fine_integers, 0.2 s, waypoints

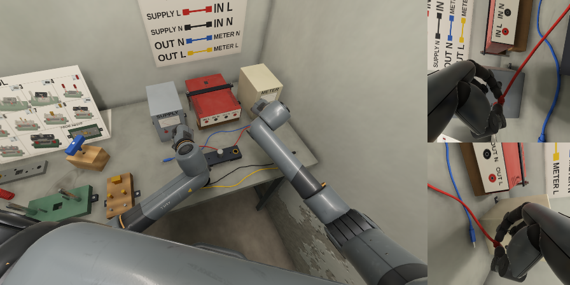R 677 -92 80, 42 -43 -80, 72 69 0, 0, tips 16 34 107, 25 55 109, 6 45 64, -14 43 56. L 486 240 76, 17 66 -73, -98 3 -20, 0, tips 16 -35 108, 25 -56 109, 6 -45 63, -14 -43 56. Base. Head 12 55. Camera 121 15 635, 56 12 -82, 21 -98 0
67659,-9153,8036,9884,23253,-3258,21,1635,3356,10704,2471,5549,10868,560,4505,6379,-1354,4259,5621,48613,23953,7587,-17674,16907,4713,0,1579,-3465,10782,2476,-5611,10890,560,-4530,6301,-1361,-4334,5627,0,0,0,2073,9557

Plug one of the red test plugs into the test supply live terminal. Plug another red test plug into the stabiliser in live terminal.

66198,-6021,9875,7877,24106,-3130,0,2088,5055,9805,2371,3899,9669,560,4510,6376,-1343,4263,5612,48578,24356,9202,-16887,18092,3521,0,2076,-5365,9681,2376,-3911,9690,560,-4502,6362,-1338,-4254,5628,-18,0,0,2059,9553
